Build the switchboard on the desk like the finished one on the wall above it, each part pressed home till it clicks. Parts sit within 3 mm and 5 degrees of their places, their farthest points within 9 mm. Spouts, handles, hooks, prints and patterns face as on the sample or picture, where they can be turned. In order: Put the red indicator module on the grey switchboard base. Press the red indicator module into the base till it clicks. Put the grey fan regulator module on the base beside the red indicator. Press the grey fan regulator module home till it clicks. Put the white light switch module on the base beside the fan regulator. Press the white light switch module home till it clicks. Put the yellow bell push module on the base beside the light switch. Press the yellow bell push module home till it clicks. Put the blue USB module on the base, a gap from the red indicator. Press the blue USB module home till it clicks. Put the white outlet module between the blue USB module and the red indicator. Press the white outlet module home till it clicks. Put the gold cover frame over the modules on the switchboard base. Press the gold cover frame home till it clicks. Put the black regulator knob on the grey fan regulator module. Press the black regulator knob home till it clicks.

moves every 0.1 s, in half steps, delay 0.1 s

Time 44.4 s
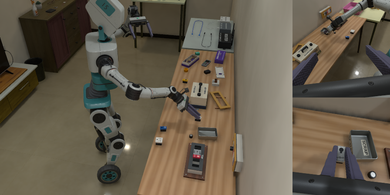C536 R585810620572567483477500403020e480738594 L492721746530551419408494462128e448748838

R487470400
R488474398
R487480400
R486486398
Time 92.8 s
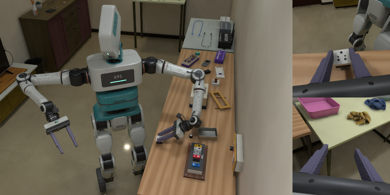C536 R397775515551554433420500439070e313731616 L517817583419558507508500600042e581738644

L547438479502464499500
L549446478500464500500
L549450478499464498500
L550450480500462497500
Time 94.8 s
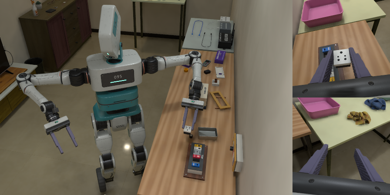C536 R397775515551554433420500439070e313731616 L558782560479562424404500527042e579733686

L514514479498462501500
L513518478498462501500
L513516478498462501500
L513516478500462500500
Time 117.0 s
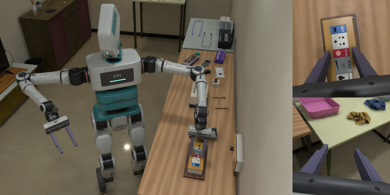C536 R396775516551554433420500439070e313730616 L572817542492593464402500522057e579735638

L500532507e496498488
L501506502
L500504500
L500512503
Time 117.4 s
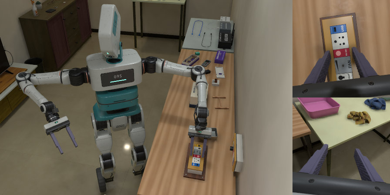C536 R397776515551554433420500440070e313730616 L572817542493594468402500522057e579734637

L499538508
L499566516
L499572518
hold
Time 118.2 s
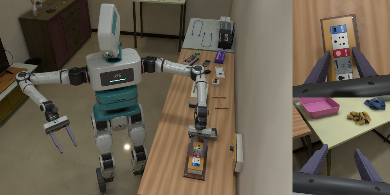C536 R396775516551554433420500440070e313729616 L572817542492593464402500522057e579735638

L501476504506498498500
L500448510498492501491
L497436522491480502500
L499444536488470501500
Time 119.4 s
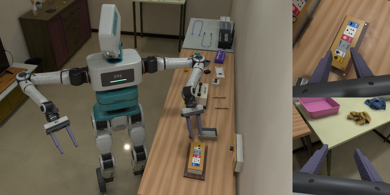C536 R397775515551554433420500439070e313730616 L571795563519584450407500464048e583730666

L498502544488464494500
L498508544490464493500
L498512544490464493500
L498518544488464491500
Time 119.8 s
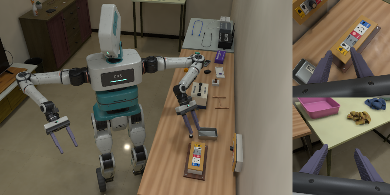C536 R397775515551554433420500439070e313730616 L571796572537578450420500440048e582732671

L498524544490464490500
L498530544493464490500e504506452
L497534542493462490500
L497538542492462489500
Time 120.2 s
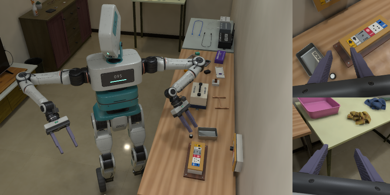C536 R397775515551554433420500439070e313730616 L570801582555572457439500421048e583733665

L497542545493464488500
L498542544493464488500
L498546544493464488500
L496550541496466488500
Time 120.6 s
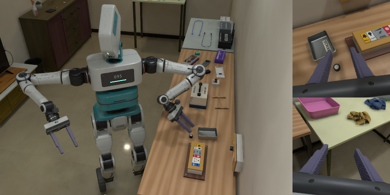C536 R397775515551554433420500440070e313730616 L570810592572563471462500407048e582739650

L496550531498476491500
L499544518499486496500
L499526508
L500508503500498500500
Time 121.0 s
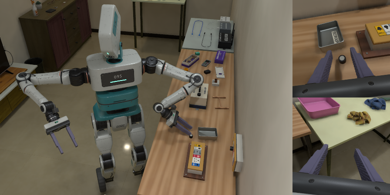C536 R397775515551554433420500440070e313730616 L569820597579558481477500403048e578749640

hold
L500500500
L500502500
L504508499500506500500
L509516498500510500487
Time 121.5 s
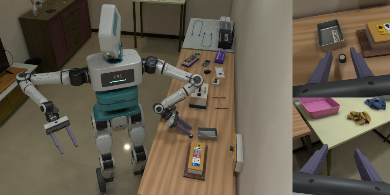C536 R397775515551554433420500439070e313730616 L569821597579558481477499403048e577750639

L512524496500510500500e504488502
L514532495500508500500e499484486
L511530494500506500500e498488484
L509526498e498494487
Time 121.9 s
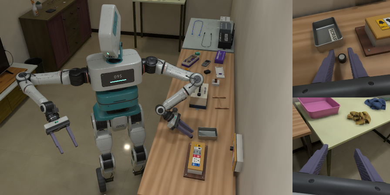C536 R397775515551554433420500440070e313730616 L572826597578558476470500404035e578748639

L504514499
L502504499
hold
L500500500501500502465
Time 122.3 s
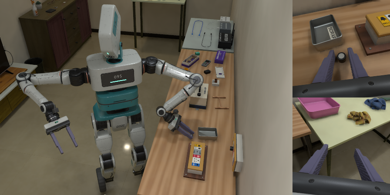C536 R397775515551554433420500439070e313730616 L573829596577558475470500405035e577747638

hold
L500500500500500500500
hold
hold
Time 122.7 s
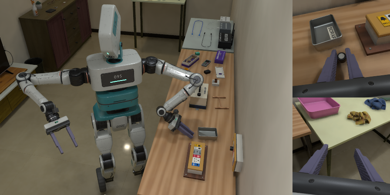C536 R397775515551554433420500439070e313730616 L573829596577559475470500405023e578747638

hold
L499480496
L499458488
L503442470500498500500
L504434449500496500500
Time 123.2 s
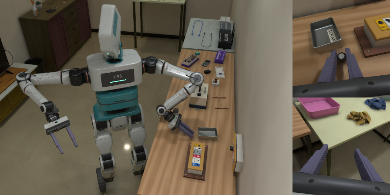C536 R397775515551554433420500439070e313730616 L573823595577559476470500405023e579743639

L504436432500496500500e494468472
L503442425499496498500e487472460
L504452419499496498500e483478455
L506460415e482482456
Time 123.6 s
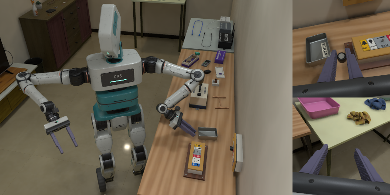C536 R397775515551554433420500440070e313729616 L574811582578559478473500404023e577738634

L505472411500496500500e479488453
L506484408e472492446
L505498411500496500500
L504510419
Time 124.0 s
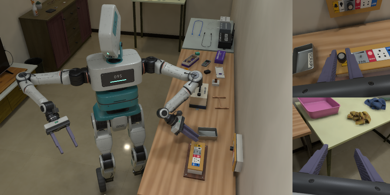C536 R397775515551554433420500440070e313730616 L575805563579559481476501403023e572735623

L502522446498498501500
L501528472
L501520492
L502506499
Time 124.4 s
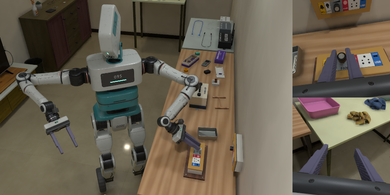C536 R397775515551554433420500440070e313730616 L575808550579559483478500402023e566738614

hold
hold
L501510502
L501520502
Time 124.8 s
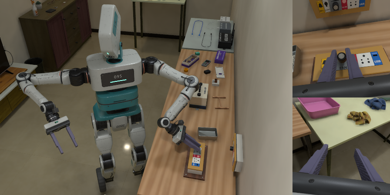C536 R397775515551554433420500439070e313730616 L576809550579559482478500403023e566738614

L501522502
L500518500
L500510500
L500504500
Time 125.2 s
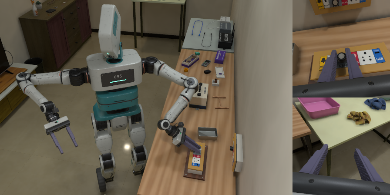C536 R397775515551554433420500440070e313730616 L576814550579559482478500402023e566741614

hold
hold
L500502500
L500504500500500500511
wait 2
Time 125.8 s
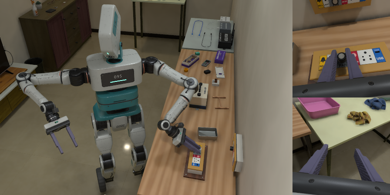C536 R397775515551554433420500439070e313730616 L576814550579559482478500402023e566741614

hold
hold
hold
L500496500
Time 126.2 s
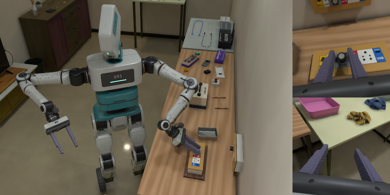C536 R397775515551554433420500439070e313730616 L576814550579559482478500402034e566741614

L496480501
L494466502
L496474501
hold
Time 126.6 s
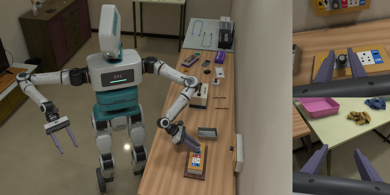C536 R397775515551554433420500439070e313730616 L575809550579559482478500403034e566739614

hold
L500500500500500500466
hold
hold
hold
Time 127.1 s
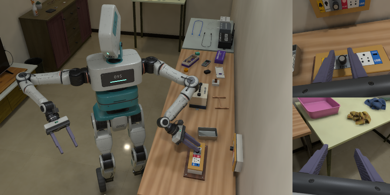C536 R397775515551554433420500439070e313730616 L575809550579559482478500403032e566739614

hold
hold
L500504500
L501514502
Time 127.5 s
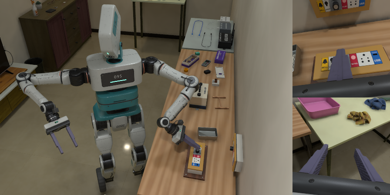C536 R397775515551554433420500439070e313730616 L575809550579559482478500403000e566739614

L500526503
L495544506e490514490
L490562510e487524490
L491566512
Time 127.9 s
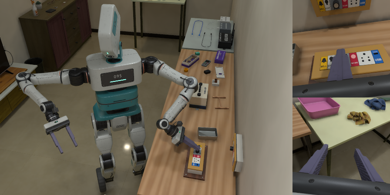C536 R396775515551554433420500440070e313730616 L575811550581556481478498402000e565740613

hold
L506508495501500502510
L506508495502500503505
hold
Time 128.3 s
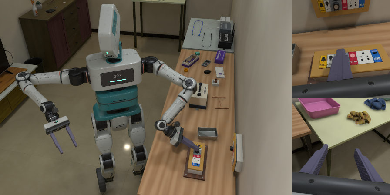C536 R397776515551554433420500439070e313730616 L574811549583552480478497402000e564741612

hold
hold
L503492500
L507470500501500504540
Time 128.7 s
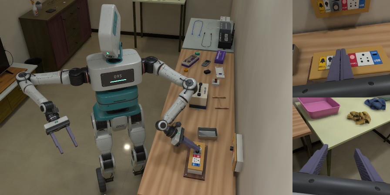C536 R397775515551554433420500439070e313730616 L575811549582554480479497402000e564741612

L522444496498500501540
L534432495500500500540
L541432494500500500540
L544438495500500500540
